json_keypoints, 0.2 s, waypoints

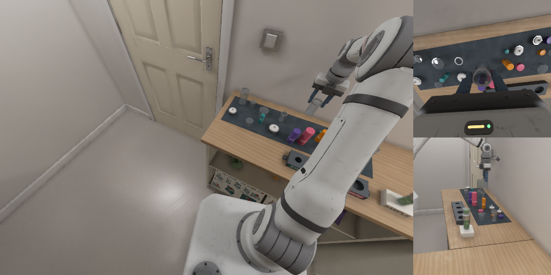R 634 -192 1049, 1 0 -100, -33 -94 -1, 44. Base. Camera -6 166 1569, 55 12 -83, 22 -98 0
{"arm": {"points": [633.1, -192.1, 1168.8, 644.5, -161.3, 1048.9, 623.4, -222.0, 1048.6]}, "base": [0.0, 0.0, 0.000]}

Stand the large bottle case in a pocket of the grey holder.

{"arm": {"points": [549.9, -231.4, 1168.8, 564.4, -205.0, 1048.9, 536.9, -257.1, 1048.6]}, "base": [0.8, 0.0, 0.000]}
